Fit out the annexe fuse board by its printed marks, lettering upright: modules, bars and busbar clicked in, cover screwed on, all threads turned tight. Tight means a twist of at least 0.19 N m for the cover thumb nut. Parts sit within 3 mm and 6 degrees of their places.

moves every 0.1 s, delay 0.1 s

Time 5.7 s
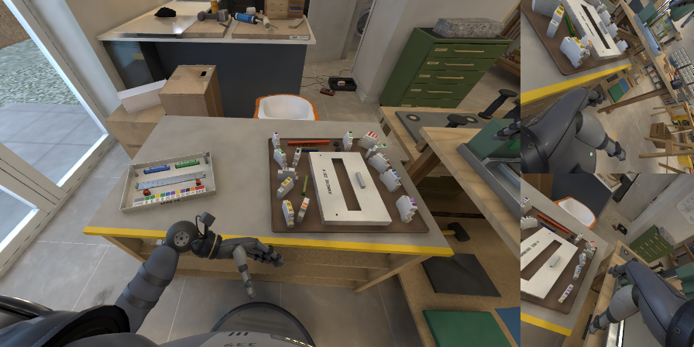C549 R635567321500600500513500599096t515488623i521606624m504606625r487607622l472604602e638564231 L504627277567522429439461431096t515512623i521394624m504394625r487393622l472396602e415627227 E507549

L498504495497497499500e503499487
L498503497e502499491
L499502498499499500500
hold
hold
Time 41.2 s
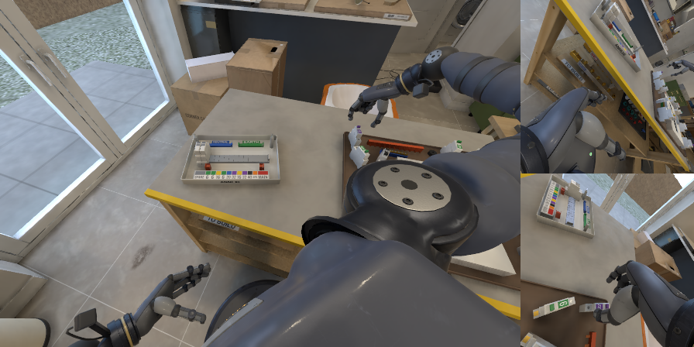C553 R594600382501600499421501562038t515510624i515583625m506543574r490540566l478539560e617539293 L467629262598518509516458411096t515512623i521394624m504394625r487393622l472396602e451625162 E457553

R565499495500531499500
R565499494501531499500
R565499492501531500500
R566500490500531500500e500490488
R566500490500531499500
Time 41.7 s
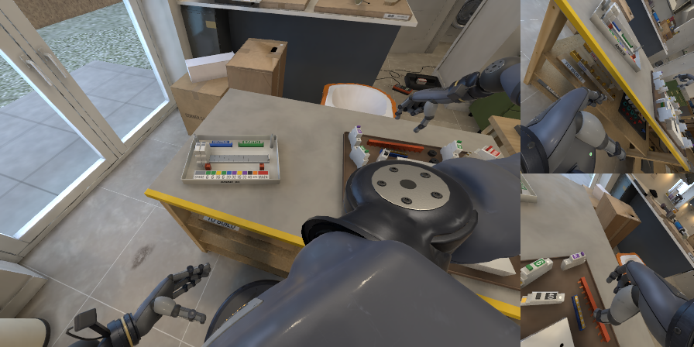C553 R631600378500600499470500595038t515510624i515583625m506543574r490540566l478539560e618535283 L467628262598518509516458411096t515512623i521394624m504394625r487393622l472396602e451625162 E457553

R565500489500531499500
R563501488500531499500
R559501487500529499500
R553502488500525499500
R541506491500520499500e498501509
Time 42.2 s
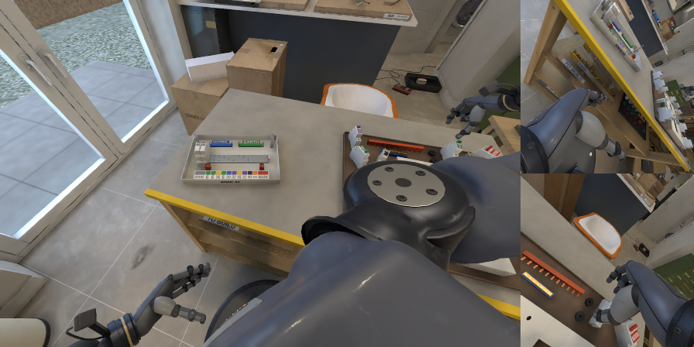C553 R664600371500600500525501597038t515510624i515583625m506543574r490540566l478539560e618534284 L467628262598518509516458411096t515512623i521394624m504394625r487393622l472396602e451625162 E457553

R528510494500514499500e499503510
R514507497500507499500e499501506
hold
R499500500
R499500500500500500500
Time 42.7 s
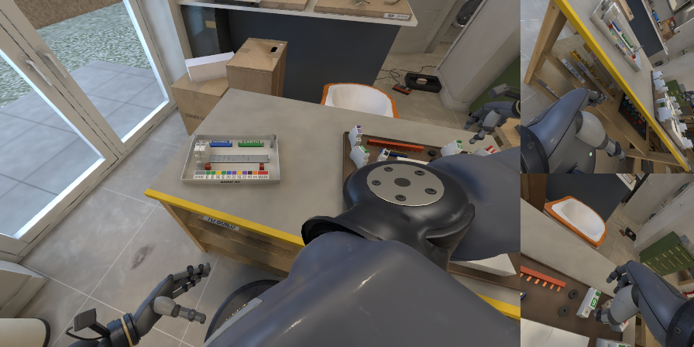C553 R672602369500600500537500593038t515510624i515583625m506543574r490540566l478539560e618534286 L467628262598518509516458411096t515512623i521394624m504394625r487393622l472396602e451625162 E457553

hold
hold
R501511500
R501521499
R501525500
R501524500t500504500i500496500
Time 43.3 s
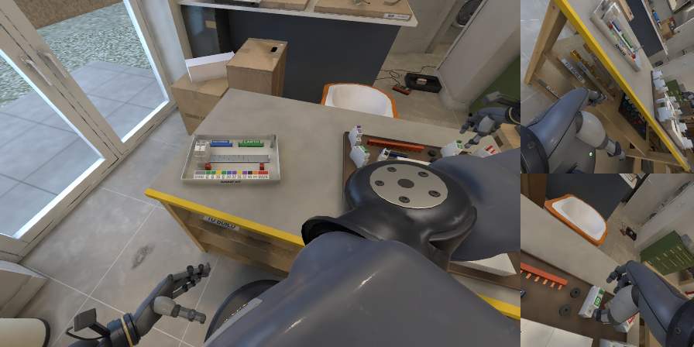C553 R673610369500600500537500593038t515510624i515583625m506543574r490540566l478539560e618539287 L467628262598518509516458411096t515512623i521394624m504394625r487393622l472396602e451625162 E457553

R501519500500501500500t500505500i500495500
R500513499i500495500
R500506499500500500500t500504500i500495500
Rt500504500i500495500
R500500500t500504500i500495500
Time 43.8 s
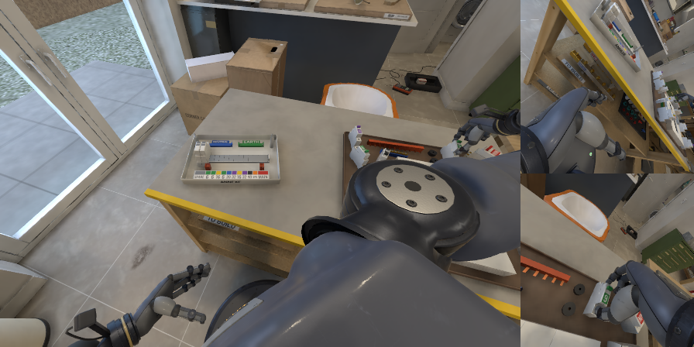C553 R673616369500600500538500593028t515516624i515576625m506543574r490540566l478539560e618543288 L467628262598518509516458411096t515512623i521394624m504394625r487393622l472396602e451625162 E457553

Rt500504500i500495500
Rt500502500i500498500
Rt501507499i501493499m500500499r500501498l501501498
Rt501513498i502487498m500500497r500500497
Rt501514497i502486497r500500497l501500497
R499497500t501516497i501485496m500500497r500500497l501500497
R495486501500498500500m500500497r500500497
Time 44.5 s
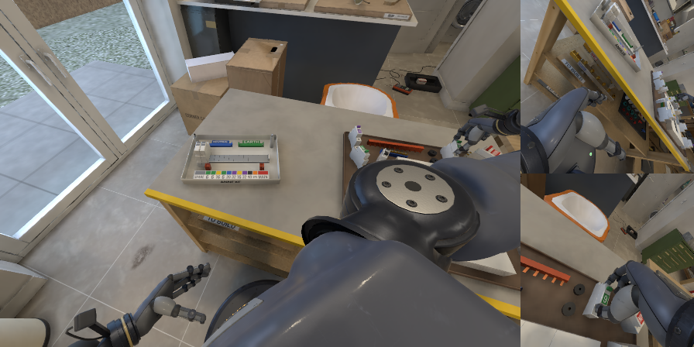C553 R673616369500600500538500593025t515518624i516573625m506543571r490540563l479539557e618542288 L467628262598518509516458411096t515512623i521394624m504394625r487393622l472396602e451625162 E457553

R488475503500494500500i501485497m500500497r500500497l500500498
R471474506500485500500m500500497r500500497l500500498
R454478511500477500500e500488489
R444482513500472500500m500500497r500501497l500501498e500492490
R438484514500469501500e500497494
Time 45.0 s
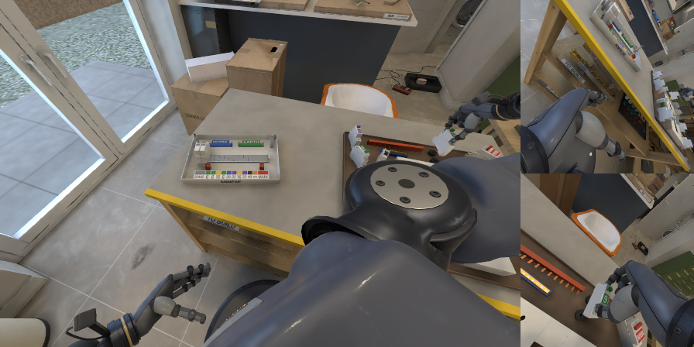C553 R657605373501600500512500599025t515518624i515573625m506543567r490540559l479540554e618536284 L467628262598518509516458411096t515512623i521394624m504394625r487393622l472396602e451625162 E457553

R436485512500468501500m500500497l500501498e500499498
R436485511500468501500
R436484510500468501500m500501498r499501499l500501499
R435485509500467501500
R434487508500468500500
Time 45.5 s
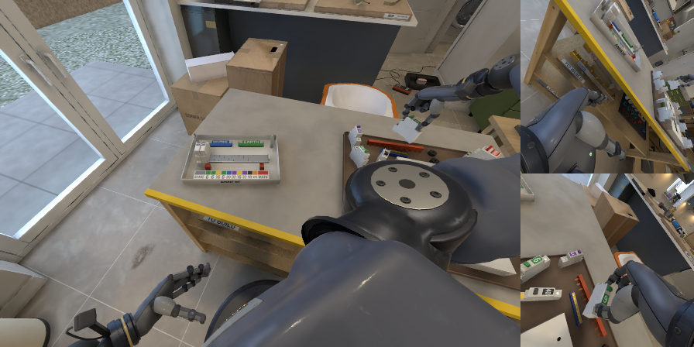C553 R619596380501600500448500586025t515518624i515573625m506544563r490541557l478541551e618536285 L467628262598518509516458411096t515512623i521394624m504394625r487393622l472396602e451625162 E457553

R434488507500468500500m500501500r500502499
R434492505500468501500
R434497504500468501500
R434500503500468501500
R433501502499469501500
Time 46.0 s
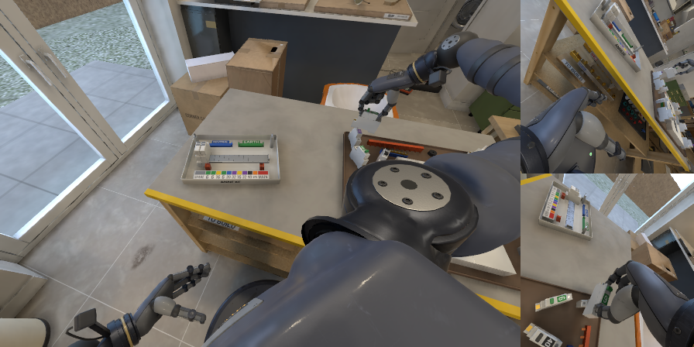C553 R583593383501600501408500540026t515518624i515573625m506545563r490543556l478542551e615540298 L467628262598518509516458411096t515512623i521394624m504394625r487393622l472396602e451625162 E457553

R433501500499469500500
R434501499500469500500
R435502498500469500500
R434502497500469500500
R434501495500470501500
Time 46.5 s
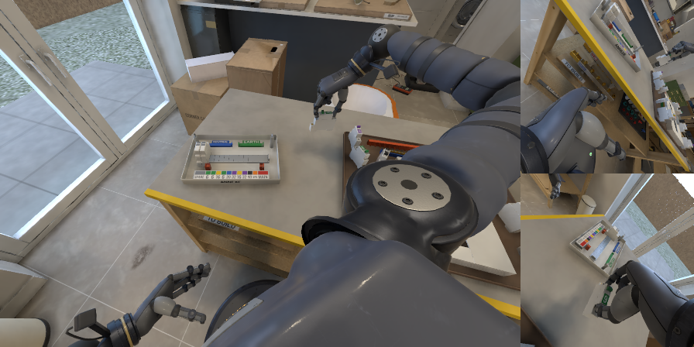C553 R546594382501600501402501481026t515518624i515573625m506545563r490543556l478542551e604546320 L467628262598518509516458411096t515512623i521394624m504394625r487393622l472396602e451625161 E457553

R434501494500470501500
R434501493500470500500
R434500493500470500500
R435501492500471500500
R435503490500471500500
